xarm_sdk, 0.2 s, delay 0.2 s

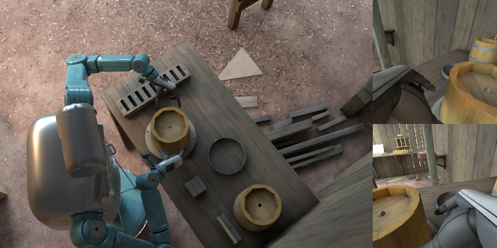R 392 64 127, 5 71 -71, 100 -7 0, 56, tips 19 0 126, 16 98 126, 6 44 75. L 408 278 128, -5 -70 -71, -100 8 0, 58, tips 19 4 125, 17 -96 127, 6 -43 74. Base. Camera 349 -394 1683, 7 34 -94, 99 -16 2
right.set_servo_cartesian([391.5, 64.1, 127.1, -179.9, -45.1, 85.9])
right.set_gripper_position(494)
right.move_thumb(19.4, -0.1, 126.4)
right.move_index(16.4, 97.8, 126.3)
right.move_middle(6.1, 43.6, 74.6)
left.set_servo_cartesian([408.2, 277.5, 127.9, 179.9, -44.9, -94.3])
left.set_gripper_position(516)
left.move_thumb(19.0, 3.8, 125.3)
left.move_index(16.9, -95.8, 126.6)
left.move_middle(6.1, -43.3, 74.3)
base.move(0.0, 0.0, 0.0)

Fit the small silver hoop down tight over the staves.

right.set_servo_cartesian([391.4, 63.8, 196.7, -179.7, -45.0, 85.8])
right.set_gripper_position(616)
right.move_thumb(15.4, -11.5, 123.6)
right.move_index(15.7, 105.5, 123.5)
right.move_middle(6.1, 43.6, 74.5)
left.set_servo_cartesian([407.8, 277.7, 197.0, 179.9, -45.0, -94.4])
left.set_gripper_position(633)
left.move_thumb(15.0, 12.5, 123.0)
left.move_index(15.4, -105.0, 123.5)
left.move_middle(6.0, -43.6, 74.3)
base.move(-0.1, 0.1, 0.0)
